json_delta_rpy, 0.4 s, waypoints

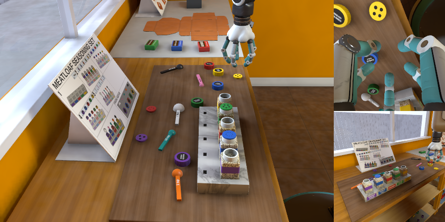R 364 -374 120, 0 1 -100, 0 100 1, 55, tips 0 -35 146, 34 -11 146, 21 29 146, -21 29 146, -34 -11 147. Base. Camera 671 837 660, -1 -85 -53, -100 4 -4

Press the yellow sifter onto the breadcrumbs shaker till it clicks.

{"arm": {"position": {"x": -18.1, "y": -67.5, "z": -53.3}, "rotation": {"roll": -0.4, "pitch": 0.1, "yaw": 0.0}, "thumb": {"thumb_x": 0.0, "thumb_y": 0.4, "thumb_z": -0.6}, "index": {"index_x": 0.5, "index_y": -0.2, "index_z": -0.3}, "middle": {"middle_x": 0.3, "middle_y": -0.1, "middle_z": -0.6}, "ring": {"ring_x": 0.1, "ring_y": 0.0, "ring_z": 0.1}, "little": {"little_x": -0.6, "little_y": 0.0, "little_z": -0.3}}}
